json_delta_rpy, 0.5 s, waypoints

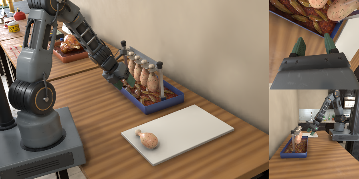R 442 230 117, 52 4 -85, 63 -69 35, 58. Base. Camera 91 -1060 734, 26 86 -44, 94 -33 -10

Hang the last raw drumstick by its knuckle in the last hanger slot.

{"arm": {"position": {"x": -13.9, "y": -136.5, "z": -8.1}, "rotation": {"roll": -20.8, "pitch": 21.8, "yaw": 13.9}}, "base": {"forward": 0.2, "left": 0.0, "turn_left": 0.0}}
